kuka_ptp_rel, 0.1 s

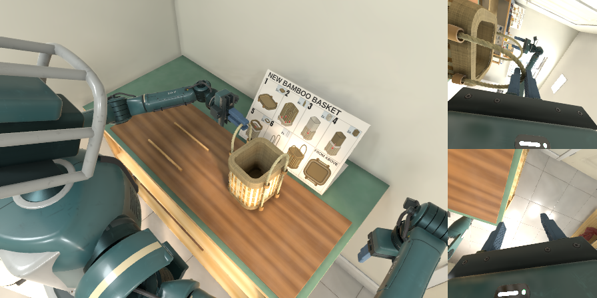R joints 101 69 -97 73 -87 94 -31, 477 -510 233, 1 1 -100, 58 -82 0, 73. L joints 57 26 -55 73 -38 59 -165, 533 -16 283, -8 -100 1, 11 0 99, 11. Torso joints 420. Base. Camera 75 -400 901, 43 45 -78, 72 -70 0

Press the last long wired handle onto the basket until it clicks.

R: PTP_REL {A1 0.03, A2 0.03, A3 0.01, A4 0.07, A5 -0.01, A6 0.02, A7 0.05}
L: PTP_REL {A1 -0.01, A2 0.04, A3 0.00, A4 0.05, A5 0.03, A6 -0.01, A7 -0.01}
L: GRIP(20.5)
